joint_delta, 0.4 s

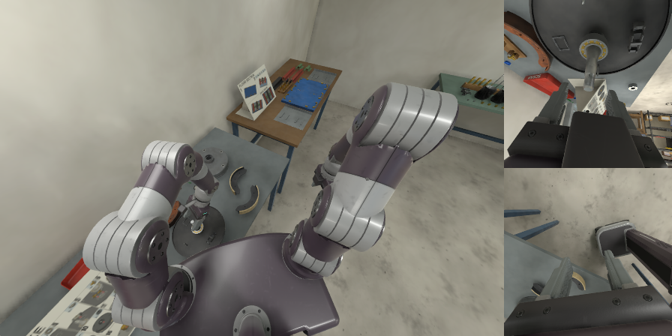R joints 40 7 15 132 0 27 -125, 262 -361 311, 0 0 -100, -100 8 0, 54. L joints -23 27 47 92 -33 46 -12, 316 177 185, -24 53 -82, -90 -43 -1, 64. Torso joints 906. Base. Camera 13 -20 913, 57 -15 -81, -25 -97 0

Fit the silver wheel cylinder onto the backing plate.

R499499500500500500501500 L503527455449511468384494 B500500500
